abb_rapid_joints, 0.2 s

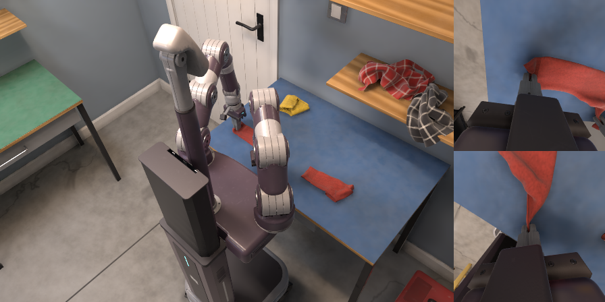R joints -49 25 38 106 -3 3 3, 286 66 781, 8 9 -99, 75 -66 0, 4. L joints 23 46 5 114 11 16 -32, 396 323 785, 0 -6 -100, 3 -100 6, 4. Torso joints 655. Base. Camera -427 -601 2066, 41 51 -76, 71 -70 -9
T_ROB_R: MoveAbsJ [-48.6,25.0,38.0,106.2,-3.5,3.5,3.2], vmax, fine, tool0;
T_ROB_R: g_MoveTo 4.1;
T_ROB_L: MoveAbsJ [23.5,45.5,5.3,114.3,10.8,15.9,-32.0], vmax, fine, tool0;
T_ROB_L: g_MoveTo 3.9;
Set_torso [655.3];
Set_base [0.0,0.0,0.0];

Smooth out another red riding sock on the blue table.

T_ROB_R: MoveAbsJ [-48.4,25.3,37.4,106.4,-1.6,5.1,0.8], vmax, fine, tool0;
T_ROB_R: g_MoveTo 0.0;
T_ROB_L: MoveAbsJ [23.4,45.4,5.4,114.5,10.7,15.7,-31.8], vmax, fine, tool0;
T_ROB_L: g_MoveTo 1.8;
Set_base [-0.1,0.0,0.0];
